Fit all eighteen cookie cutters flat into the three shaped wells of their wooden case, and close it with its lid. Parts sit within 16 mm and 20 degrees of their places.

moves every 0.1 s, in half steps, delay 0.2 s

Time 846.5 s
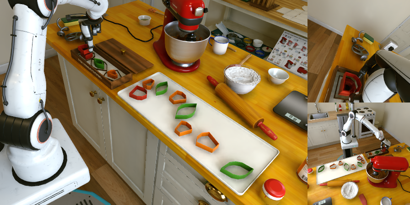C541 R426664543500600500458500591029t522532676i522601678m509563592r485560581l469559574e425561422

hold
R501498496
hold
R501498496
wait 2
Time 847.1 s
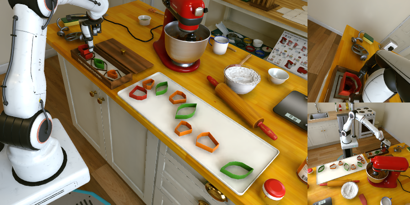C541 R426664543500600500458500591029t522532676i522601678m509563592r485560581l469559574e425561422

R501498498502500501500
R503498497
R503500497
R501502498
R501510498
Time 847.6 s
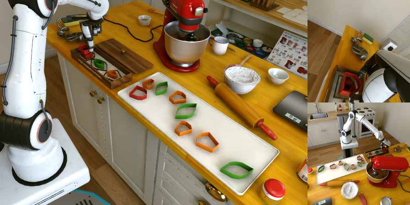C541 R427664543500600500458499591029t522532676i522601678m509563592r485560581l469559574e426561422

R501516498
R499520497502498501500
R499522497
R499522497
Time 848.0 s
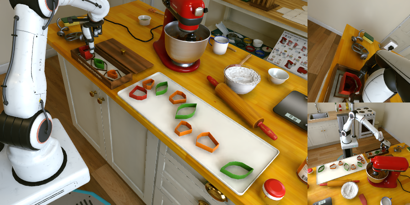C541 R427666543500600500458500591029t522532676i522601678m509563592r485560581l469559574e426562423

R499518497
R499512497
hold
R500500496
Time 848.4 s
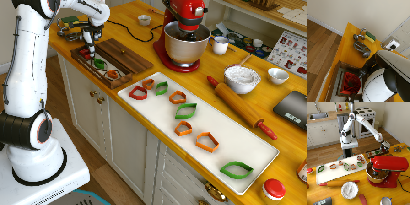C541 R427671543499600501457499590029t522532676i522601678m509563592r485560581l469559574e426563425

hold
hold
R501500498
Rt500504500i500495499
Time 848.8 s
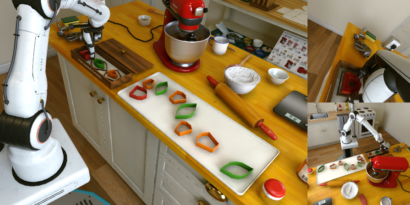C541 R427672543499600501457499590028t522532676i522601678m509563592r485560581l469559574e427563425

Rt500502500i500498500
R499502497t500499500i500501500
R499500497
R501496496t500498500i500502500
R501486496t500497500i500502500
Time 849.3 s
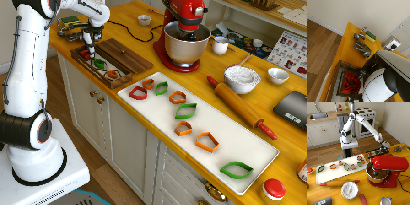C541 R427672543499600501457499590029t522531677i521602678m509563592r485560581l469559574e427563425

R501472498t500496500i500503500
R501458496500502500500m500499505r500499502l501498503
R507452488500504500500m500499508l501497504
R522460472500512500500m500500509r500498508l500499503
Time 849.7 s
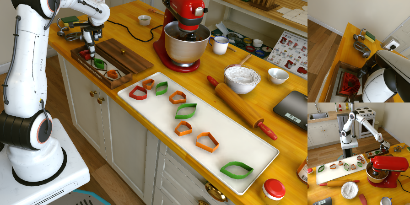C541 R427669543499600501457499590034t522528676i521605678m509563592r485560581l469559574e426563424

R540472453498520499500m500500507r500499507l500500502
R559484433498530499500m500500505r500499506l501500502
R571492419500538500500r500500503l501500502
R577496410501540498500r500500503l500500502
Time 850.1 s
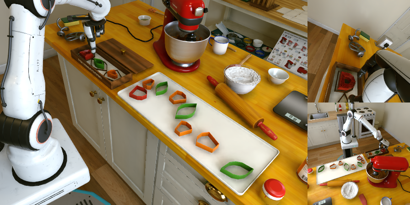C541 R432661538499600501465499594036t522527676i521606678m509562602r486557589l469557578e426558416

R578498406499542497500l500500502
R580498407496542499500r500500502l500500502
R580498407496542499500l501500502
R579498409496542499500m499500501l501500502
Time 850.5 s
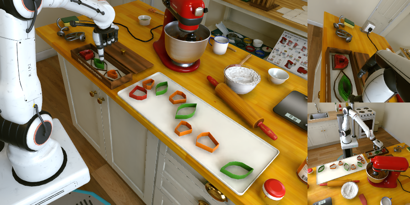C541 R449661519499600502495498600036t522527677i521606678m509562605r486557593l469557581e424552399

R580500407496542499500
R582500408495542496500l500499501
R582500408495542496500l500499501
R582502408494542498500
